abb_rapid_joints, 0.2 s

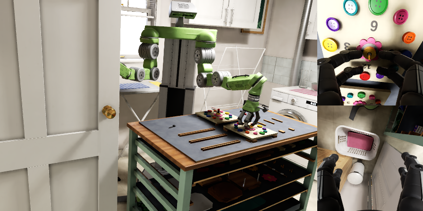R joints 20 -13 94 37 75 -165 -5, 477 -339 80, 0 0 -100, 49 87 0, 126, tips 18 -74 147, 18 74 147, -18 74 147, -18 -74 147. L joints 37 19 73 13 55 -140 160, 491 500 45, -4 -6 -100, 80 -60 0, 28, tips 19 22 130, 18 -22 131, -18 -21 130, -18 21 130. Torso joints 685. Base. Camera 1946 340 522, -94 -22 -27, -25 97 6
T_ROB_R: MoveAbsJ [19.8,-13.2,94.4,37.4,75.4,-165.1,-4.9], vmax, fine, tool0;
T_ROB_R: g_MoveTo 126.1;
T_ROB_R: Set_thumb [18.4,-73.9,146.6];
T_ROB_R: Set_index [18.4,73.7,146.7];
T_ROB_R: Set_middle [-18.4,73.7,146.7];
T_ROB_R: Set_ring [-18.4,-73.8,146.6];
T_ROB_L: MoveAbsJ [37.0,18.6,73.1,13.3,54.9,-139.7,160.2], vmax, fine, tool0;
T_ROB_L: g_MoveTo 28.0;
T_ROB_L: Set_thumb [18.6,21.9,130.4];
T_ROB_L: Set_index [18.4,-22.0,130.5];
T_ROB_L: Set_middle [-18.4,-21.4,130.3];
T_ROB_L: Set_ring [-18.4,21.3,130.3];
Set_torso [685.3];
Set_base [0.0,0.0,0.0];

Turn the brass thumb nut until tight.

T_ROB_R: Set_thumb [18.4,-73.8,146.7];
T_ROB_R: Set_index [18.4,73.6,146.7];
T_ROB_R: Set_middle [-18.4,73.6,146.7];
T_ROB_R: Set_ring [-18.4,-73.7,146.6];
T_ROB_L: MoveAbsJ [36.9,18.6,72.9,13.5,54.9,-139.7,159.9], vmax, fine, tool0;
T_ROB_L: g_MoveTo 27.0;
T_ROB_L: Set_thumb [18.6,20.4,130.4];
T_ROB_L: Set_index [18.4,-20.5,130.5];
T_ROB_L: Set_middle [-18.4,-21.0,129.7];
T_ROB_L: Set_ring [-18.4,21.0,129.6];
Set_base [0.0,-0.1,0.0];
